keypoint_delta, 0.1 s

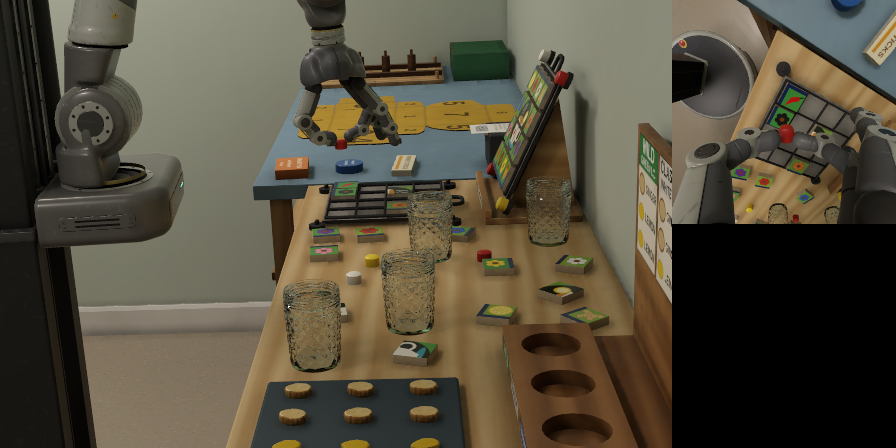R -20 450 1954, 5 100 1, 93 -5 36, 14, tips 0 -16 158, 30 95 176, 0 21 160, -30 95 176. Base. Camera 563, -2 30 96, 100 6 0

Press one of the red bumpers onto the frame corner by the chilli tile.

R483524544512500508486501496t500510494i500500500m500484492r500500500 B500500500
